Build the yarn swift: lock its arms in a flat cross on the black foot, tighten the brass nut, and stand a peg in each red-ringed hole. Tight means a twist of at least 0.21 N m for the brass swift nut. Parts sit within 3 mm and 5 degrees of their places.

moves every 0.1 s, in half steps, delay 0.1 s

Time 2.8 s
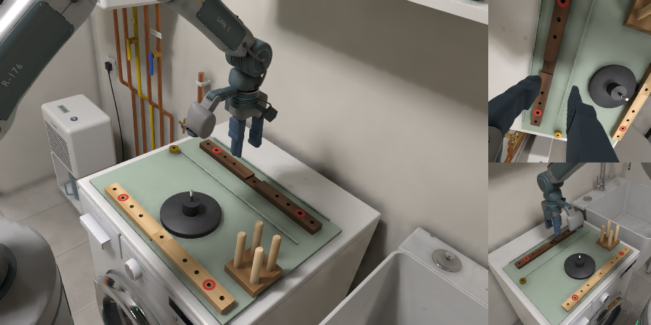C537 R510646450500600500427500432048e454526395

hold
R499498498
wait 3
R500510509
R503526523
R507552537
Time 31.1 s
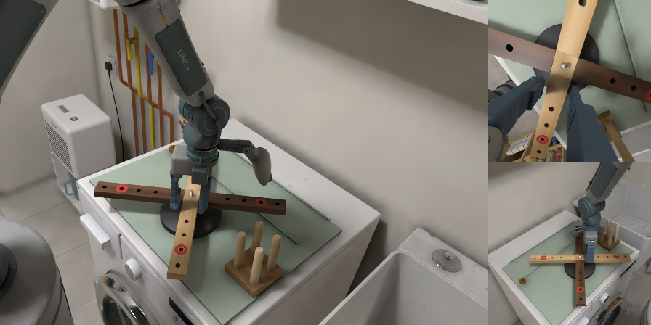C537 R490659414500600500600500500043e449515381

R476450556500446500500
R469462573500430500500
R467474582500424500500
R469482578500422500500
R470488571500422500500
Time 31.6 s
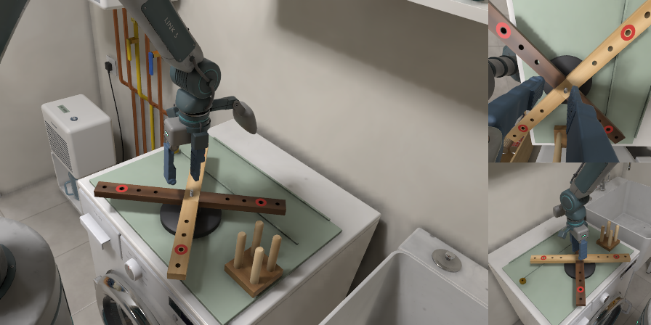C537 R484649431500600500585500552043e441512384

R472492565501424502500
R473496564503424501500
R475498563503424501500
R475498563503424501500
R474500562501424502500
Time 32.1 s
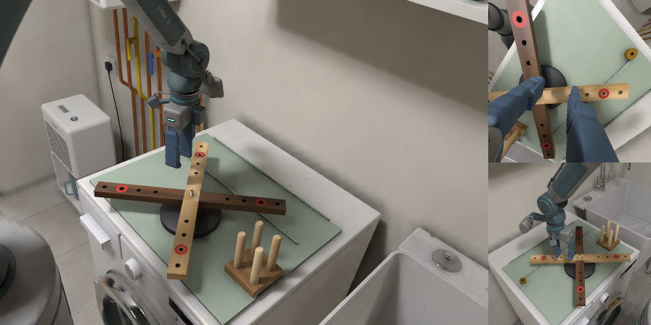C537 R477648448500600500532500595043e437515393

R475502559500424500500
R475504559500424500500
R476506561503424501500
R475508563503424501500
R475510563501424502500
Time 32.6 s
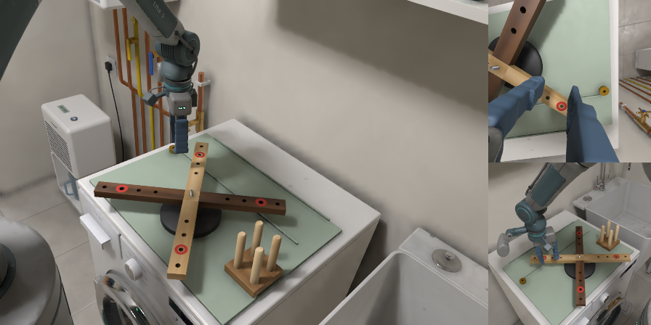C537 R471650464500600500464500593043e435520402

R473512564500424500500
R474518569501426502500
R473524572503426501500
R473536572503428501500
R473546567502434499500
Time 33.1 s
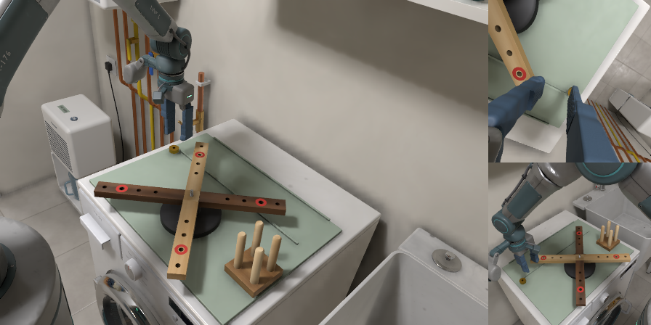C537 R464655483500600500414500550043e433530413

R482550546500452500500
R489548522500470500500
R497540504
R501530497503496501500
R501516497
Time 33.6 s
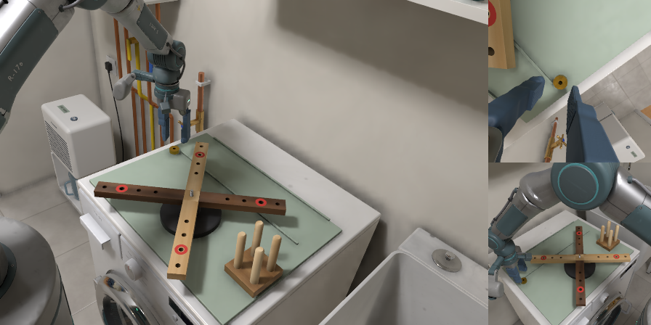C537 R460668491500600499402500521043e433541423

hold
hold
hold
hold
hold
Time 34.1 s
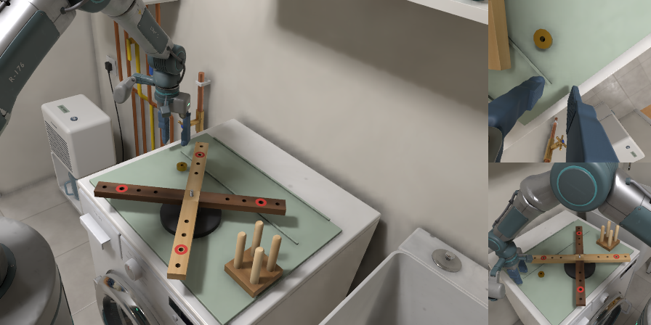C537 R460669491500600500402500521043e433542423

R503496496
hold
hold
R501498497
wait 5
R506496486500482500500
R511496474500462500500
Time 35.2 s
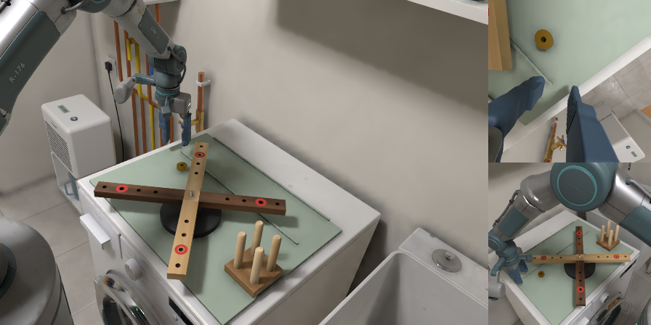C537 R461669491500600500402500521043e433542423

R514496467500444500500
R514496467500434500500
R513496470500430500500
R513496473500428500500
R513496473500428500500
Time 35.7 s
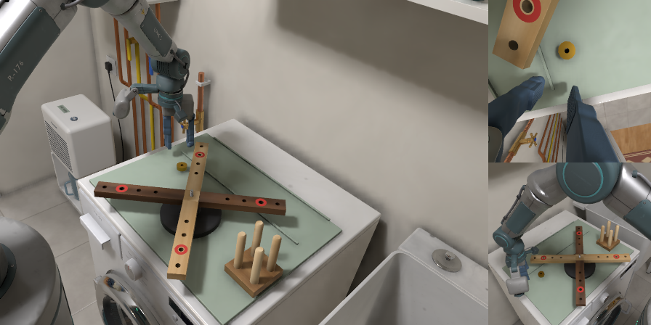C537 R464669484500600500404500473043e435539420

R510496472500428500500
R511494474500428500500
R511494474500428500500
R513494473500430500500
R513494470499430498500
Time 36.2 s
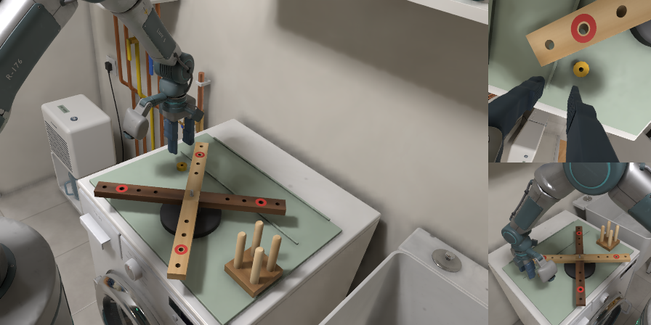C537 R467668478500600500440500420043e437536417

R514492467499428498500
R517490464500432500500
R520490457500454500500
R521494455500478500500
R513506466
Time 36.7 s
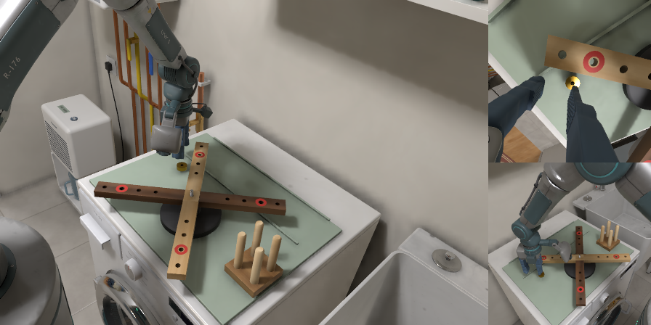C537 R471667470500600500493500400043e439532412

R508514482
R501514493
hold
hold
hold
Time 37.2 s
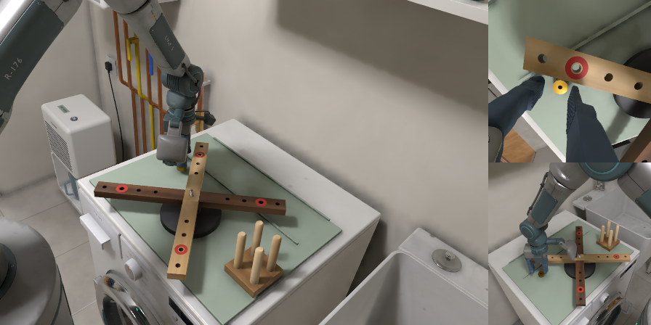C537 R473669465500600500496500400043e441532411

hold
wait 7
R497508499
R497520499
R497526499
R498526501
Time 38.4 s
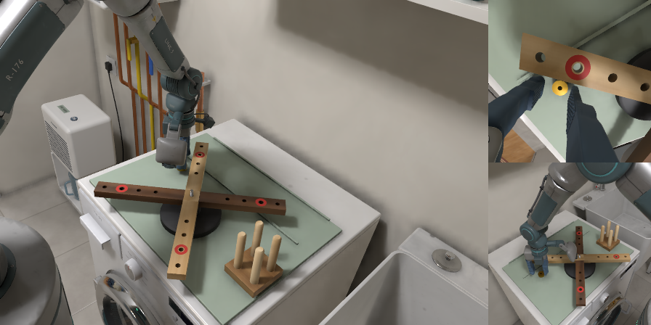C537 R473672465500600500496500400043e442533412

R499522498
R499520498
R499510498
hold
hold
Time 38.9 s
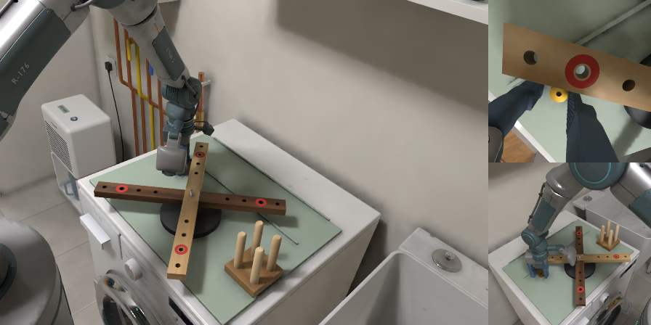C537 R473677465500600500496500400043e443537414

R501498497500498500460
R501498497500498500460
R499498498500500500460
hold
hold
hold
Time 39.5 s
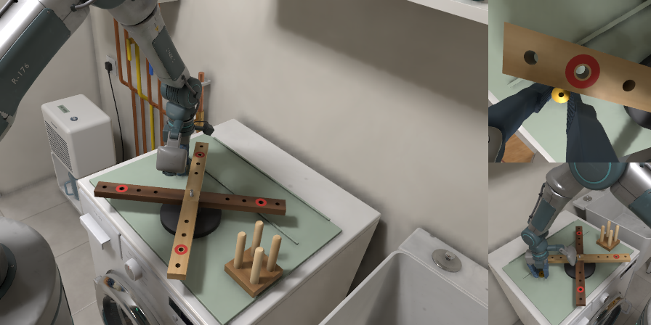C537 R473677465500600500496500400028e443537414

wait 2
R499480498
R499462498
R501442497
R501432493500496500500
R503412485500492500500
R507398471500486500500
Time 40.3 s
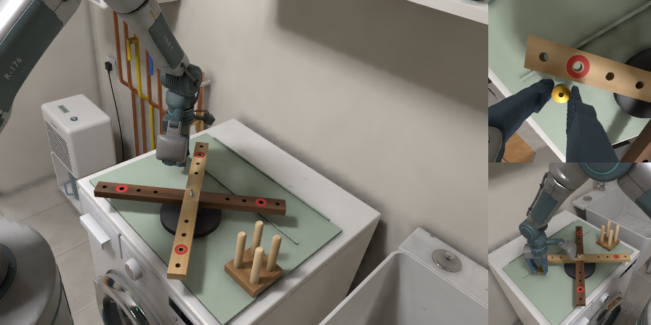C537 R473668465500600500497500400028e441531410

R516396446500480500500
R523408420500476500500
R528434396498474501500
R534460382498474501500
R535490376498476501500
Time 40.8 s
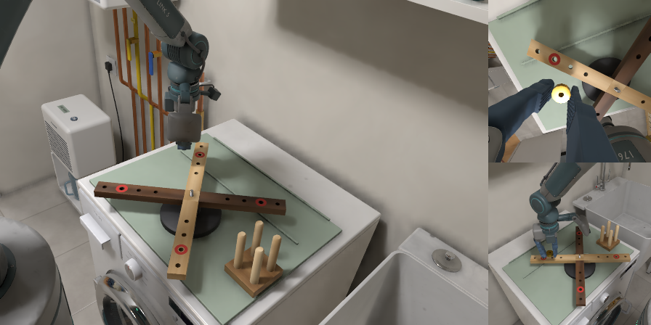C537 R477645450500600501515501401028e436515392

R536512381499478498500
R528534401499482498500
R519544430497486499500
R510546463
R504536486
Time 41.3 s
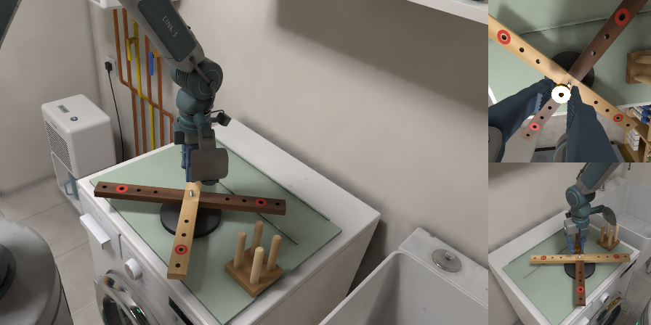C537 R485649423499600501533501405028e441511381

R498520496
hold
hold
hold
hold
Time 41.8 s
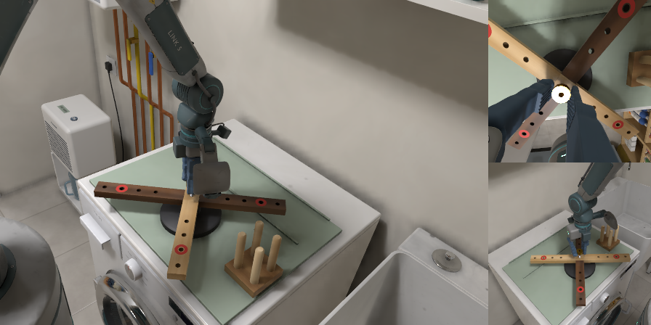C537 R486654422500600500533500406028e444513383

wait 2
R499500498
R500502500
R500504500
R500504500
R499506498
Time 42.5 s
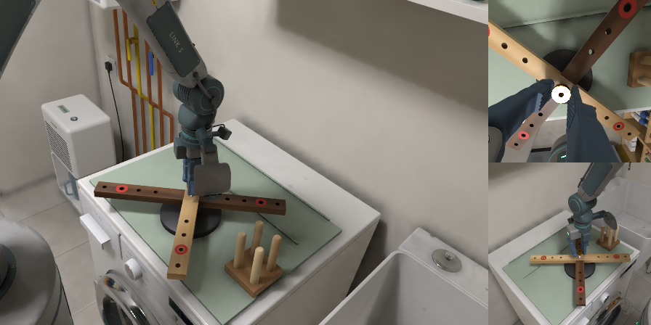C537 R486655422500600500533500406028e444513383

R499506498
R497508499
R497508499
R497498499
hold
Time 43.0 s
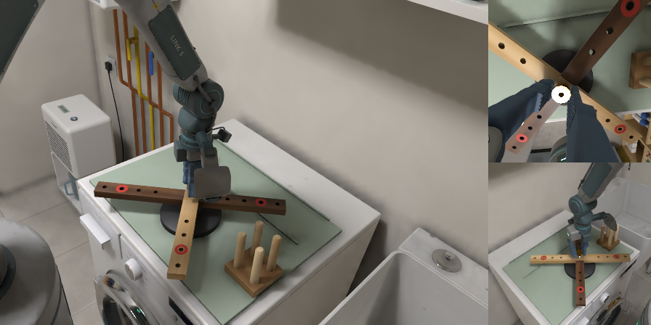C537 R486656422500600500533500406028e445514384

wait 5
R497500499
R497504499
R497508499
R497512499
R497498499
hold
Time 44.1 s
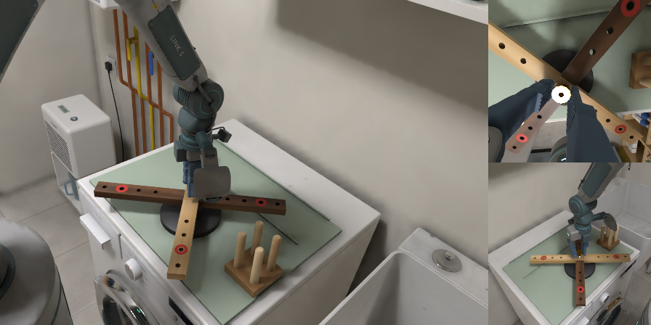C537 R486656422500600500533500406028e445514384

hold
hold
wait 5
R499496498
R499492498
R498490496
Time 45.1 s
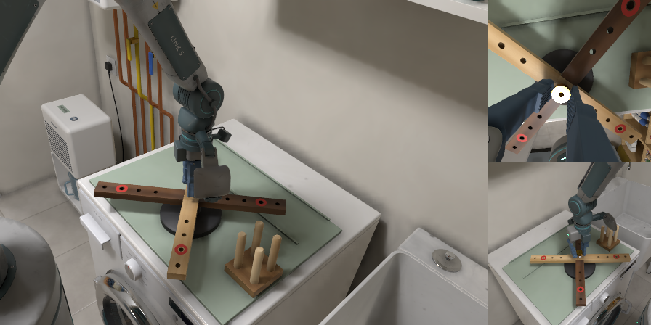C537 R486656422500600500533500406028e445514384

R496492497
R496498497
R496504497
R496508497
R497508499
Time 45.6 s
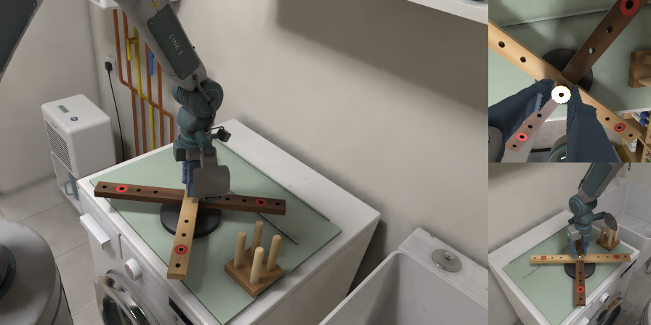C537 R486656421500600500533500406028e445514384

R499506498
R499508498
R499508498
R499508498
R499508498
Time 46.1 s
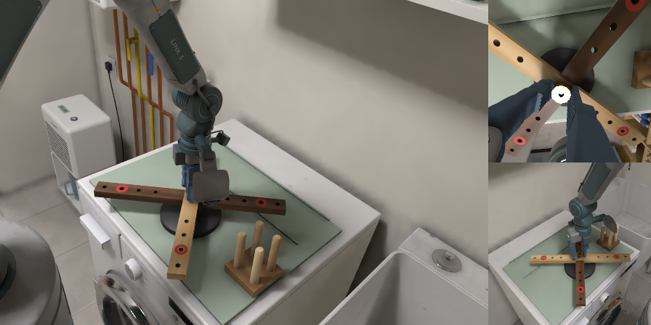C537 R486659422500600500533500406028e446515385

R501508497
R499498498
hold
hold
hold
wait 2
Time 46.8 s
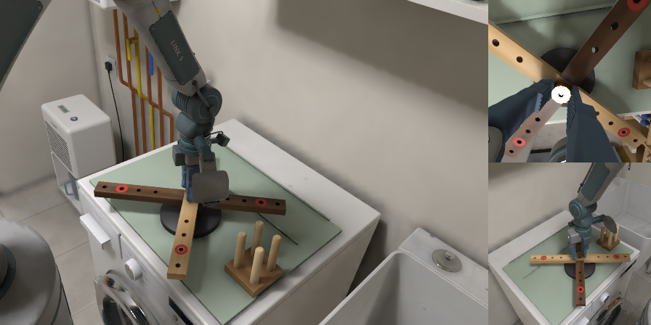C537 R486659422500600500533500406028e446515385

R498498496502524499500
R495498496502550499500
R492498498500582500500
R488498499500606500500
R488498502500618500500
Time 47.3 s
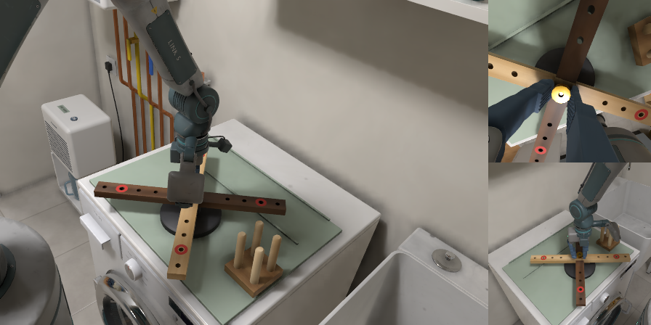C537 R484659422500600500492500400028e446515385

R488498504500620500500
R489498506501622502500
R491498509501622502500
R494498510503620501500
R497498511502620499500
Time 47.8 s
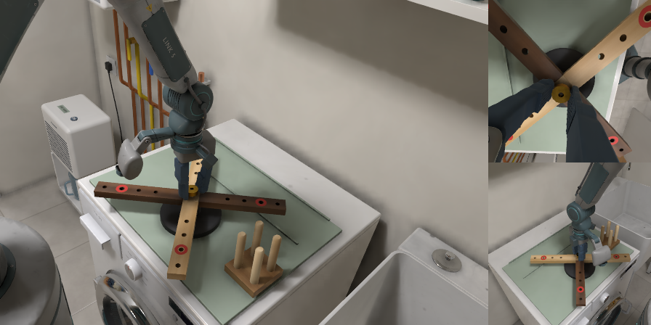C537 R481659424500600500409500459028e444515386

R499498512502622499500
R504498512502622499500
R506498511502620499500
R509498509502620499500
R510498506502620499500
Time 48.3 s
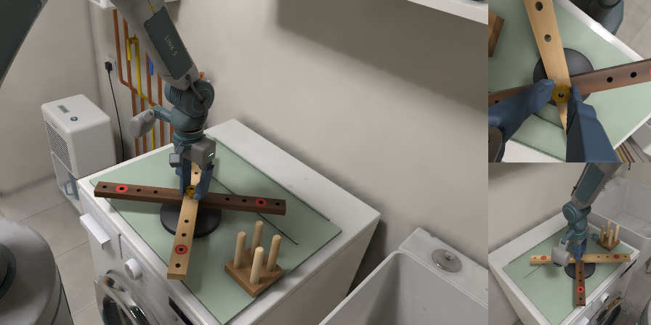C537 R482659427500600500420500560028e444516388

R512498505502622499500
R514498501502622499500
R515498499501620497500
R513498495499620498500
R512498493499620498500
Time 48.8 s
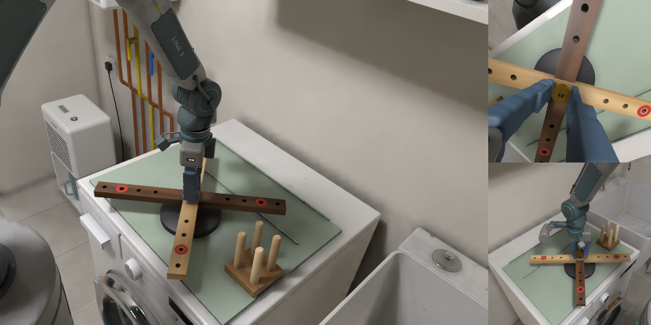C537 R485659429500600500504500600028e446517388

R510498490499620498500
R509498488499618498500
R508498485499618498500
R505498484499618498500
R502498483498620501500
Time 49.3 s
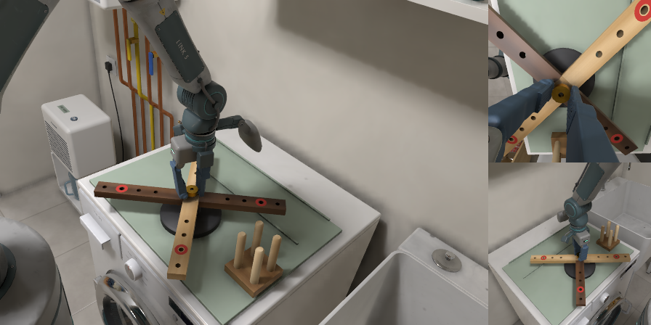C537 R488659426500600501594500534028e447517387

R499498485498616501500
R498498488497596499500
R497498490498570501500
R499498494500538500500
hold
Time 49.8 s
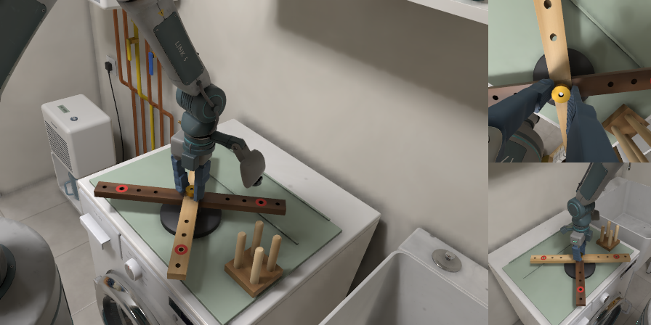C537 R488659423500600500588500453028e447517386

hold
hold
R499498498500500500500
hold
hold
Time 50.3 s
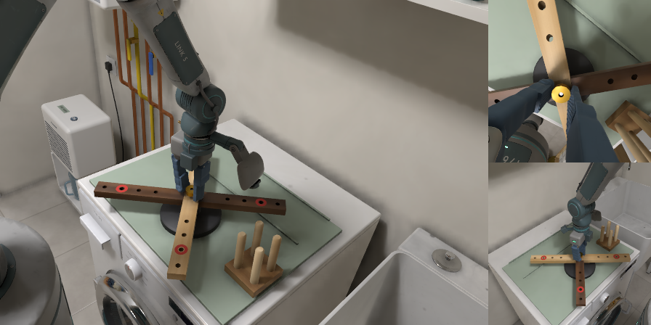C537 R488659423500600500587500451028e447516386

hold
R499498498500500500500
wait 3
R500498500500496500510
R502498499500494500509
R502498499500492500500
R502498499500490500500
R503498501500476500500
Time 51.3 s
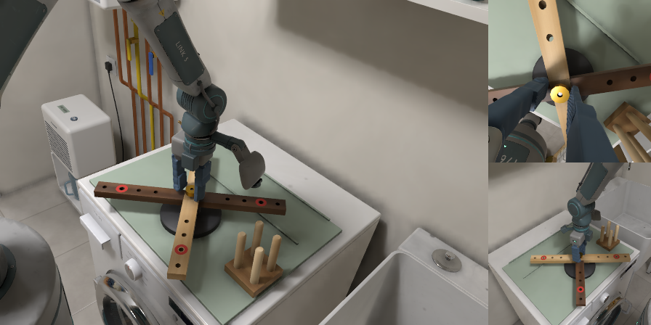C537 R488659423500600500589500454037e447517386

R504498503500456500500
R503498510500422500500
R501498515500394500500
R496498518500380500500
R492498515502376499500
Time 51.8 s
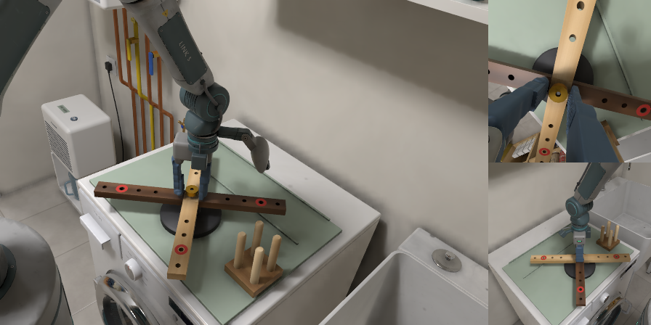C537 R489660425500600500600500505037e448518387

R487496514502376499500
R484496513500376500500
R482498510500376500500
R481498506500376500500
R480498502501376502500
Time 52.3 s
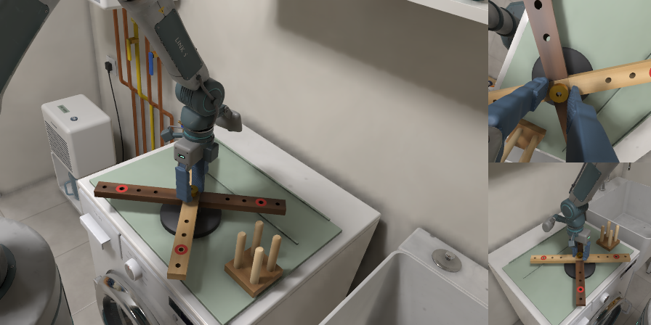C537 R487660429500600499540500592037e446518389

R480498497501376502500
R483498493501378502500
R483498489500378500500
R483498486500376500500
R487498484500376500500
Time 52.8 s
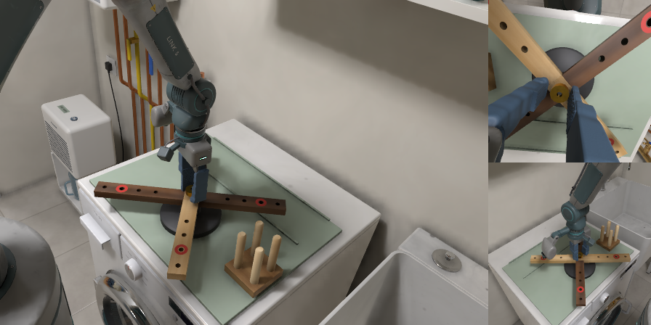C537 R482660428500600500436500577037e444516389

R492496481500376500500
R496498480500376500500
R500498479498378501500
R503498480498378501500
R508498485500376500500
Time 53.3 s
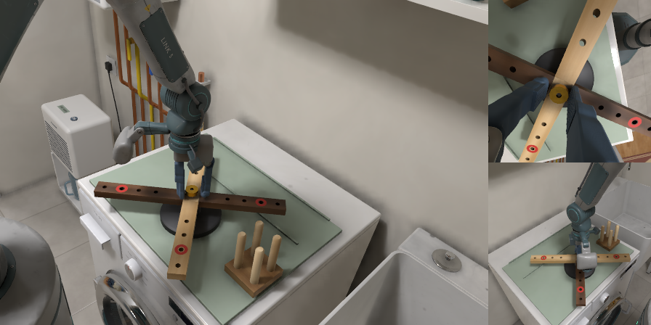C537 R481660424500600501403500477037e444515386

R510498485500376500500
R514498488499376498500
R515498490499380498500
R512498496499402498500
R507498501500432500463
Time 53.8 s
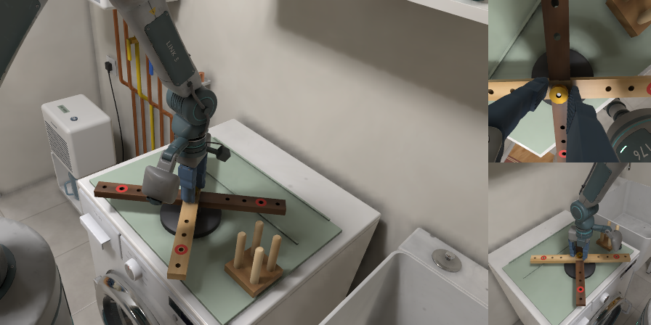C537 R484660421500600500476500403037e446515385

R504498503500462500500
R502498504500484500500
R498496501499500498500
R497496499499510498500
R495496498500528500500
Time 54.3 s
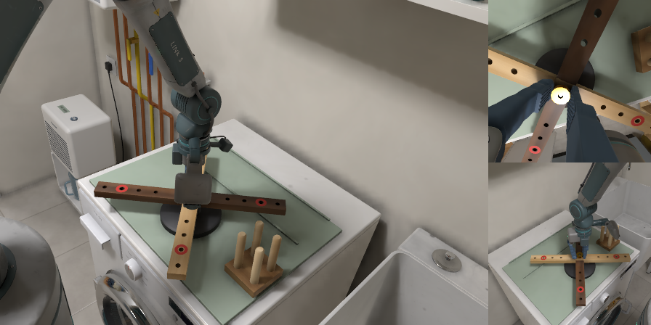C537 R485660422500600500509500400028e446515385

R493496499500548500500
R489496501500580500500
R486496503500606500500
R486496508500620500500
R487496509500622500500
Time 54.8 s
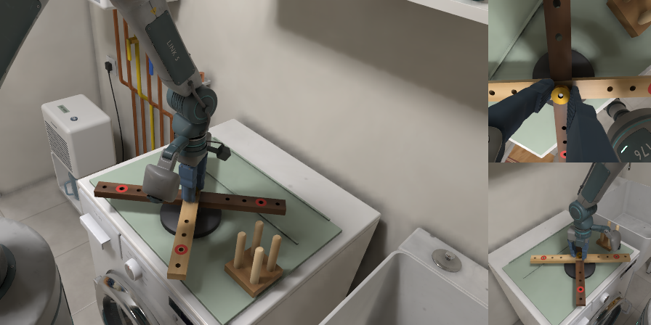C537 R483660422500600500456500410028e445515386

R491496512503624501500
R493496513503624501500
R497496515503624501500
R501496515502624499500
R505496513502624499500
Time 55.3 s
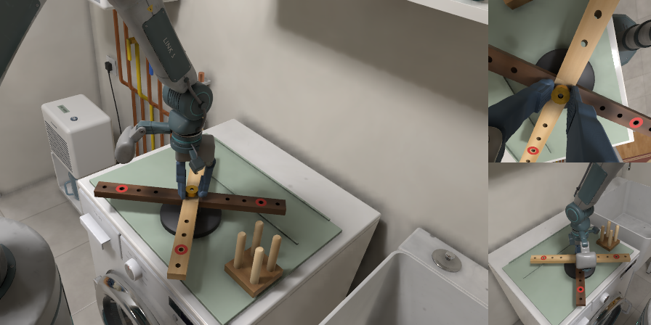C537 R481660424500600499401500488028e444515387

R508496514502624499500
R510496510502624499500
R514496509502624499500
R516496505501624497500
R517496502501624497500
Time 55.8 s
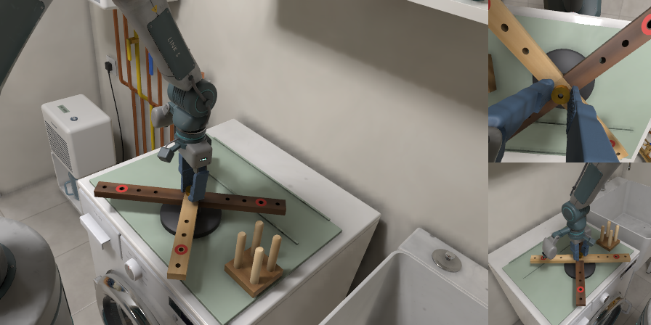C537 R483660428499600500455500589028e445517389

R517496498501622497500
R517496493499622498500
R515496490499624498500
R514496488499624498500
R510496485499624498500
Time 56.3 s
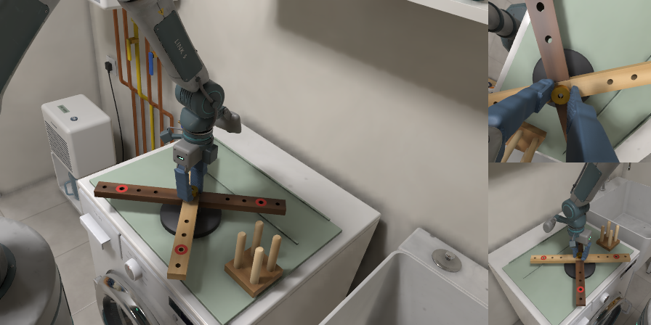C537 R487660428499600500560500580028e447518388

R507496483499624498500
R504496482497624499500
R499496482497618499500
R499496485497598499500
R498496488498572501500
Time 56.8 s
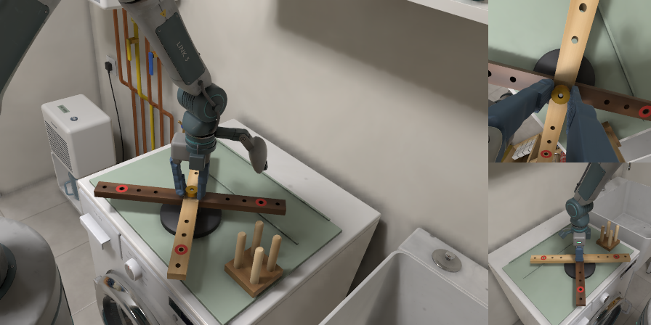C537 R488660425500600500599500484028e448517387

R498496492500540500500
hold
hold
hold
R498496496500498500510
R499496498500496500509
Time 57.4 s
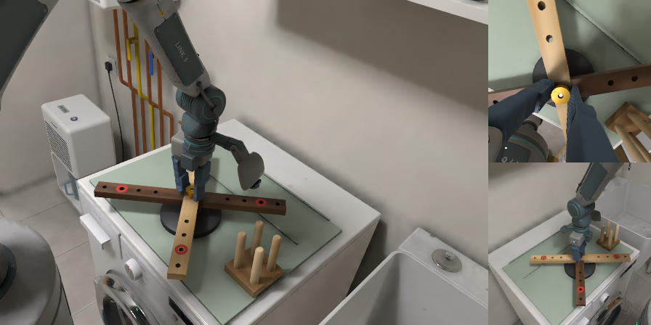C537 R488660424500600500587500451028e447517386

R501496497500494500500
R501496497500490500500
R502498499500474500500
R504498503500454500500
R505498509500422500500
